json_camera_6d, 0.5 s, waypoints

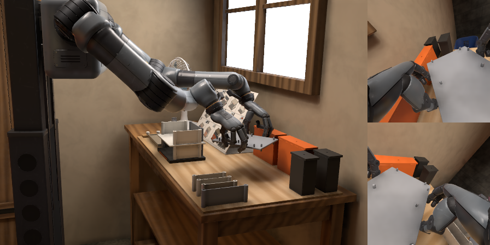R 178 82 1419, 11 93 34, 73 16 -66, 50, tips 17 13 124, 27 80 124, 6 80 124, -13 40 67. L 282 49 1561, -11 99 5, -88 -12 47, 50, tips 17 -13 123, 27 -80 125, 6 -80 124, -13 -40 67. Base. Camera 1262, 1 -98 -21
{"right": {"position": [0.178, 0.082, 1.419], "rotation": [0.673, -0.322, 0.666, 0.732, 0.161, -0.662], "gripper": 0.050, "thumb": [0.017, 0.013, 0.124], "index": [0.027, 0.080, 0.124], "middle": [0.006, 0.080, 0.124], "ring": [-0.013, 0.040, 0.067]}, "left": {"position": [0.282, 0.049, 1.561], "rotation": [-0.471, -0.010, -0.882, -0.875, -0.120, 0.469], "gripper": 0.050, "thumb": [0.017, -0.013, 0.123], "index": [0.027, -0.080, 0.125], "middle": [0.006, -0.080, 0.124], "ring": [-0.013, -0.040, 0.067]}, "base": [0.000, 0.000, 0.000]}

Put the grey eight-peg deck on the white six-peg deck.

{"right": {"position": [0.180, 0.067, 1.419], "rotation": [0.669, -0.332, 0.665, 0.735, 0.161, -0.659], "gripper": 0.050, "thumb": [0.022, 0.014, 0.123], "index": [0.027, 0.080, 0.125], "middle": [0.006, 0.080, 0.124], "ring": [-0.013, 0.040, 0.067]}, "left": {"position": [0.280, 0.039, 1.554], "rotation": [-0.480, -0.017, -0.877, -0.870, -0.122, 0.479], "gripper": 0.049, "thumb": [0.019, -0.013, 0.124], "index": [0.027, -0.078, 0.125], "middle": [0.006, -0.080, 0.125], "ring": [-0.013, -0.040, 0.067]}, "base": [0.000, 0.000, 0.000]}
